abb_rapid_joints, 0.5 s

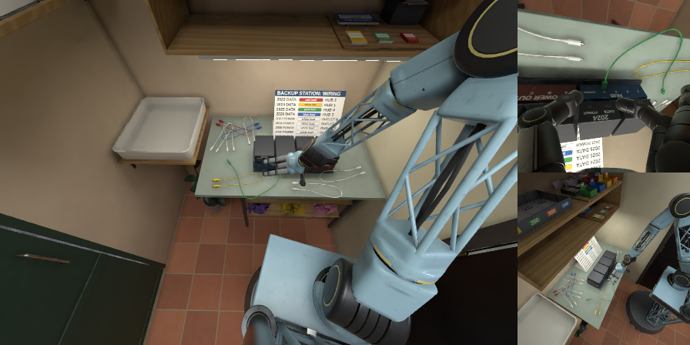R joints 10 30 33 138 32 -8 -126, 547 225 144, 30 30 -91, -37 91 18, 55, tips 0 -49 175, 30 125 156, 0 30 161, -30 125 157. Torso joints 597. Base. Camera 8 223 895, 53 16 -83, 28 -96 0
MoveAbsJ [9.6,30.3,32.6,137.8,31.7,-7.7,-126.0], vmax, fine, tool0;
g_MoveTo 55.3;
Set_thumb [0.0,-48.8,174.6];
Set_index [30.3,125.0,156.4];
Set_middle [0.0,29.8,160.6];
Set_ring [-30.3,125.2,156.6];
Set_torso [596.6];
Set_base [0.0,0.0,0.0];

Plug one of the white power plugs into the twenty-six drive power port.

MoveAbsJ [24.1,38.4,36.6,129.9,16.2,12.0,-135.5], vmax, fine, tool0;
g_MoveTo 31.4;
Set_thumb [0.0,-29.8,157.9];
Set_index [30.3,124.9,156.5];
Set_middle [0.0,23.8,159.6];
Set_ring [-30.3,124.6,157.4];
Set_base [0.2,0.0,0.0];
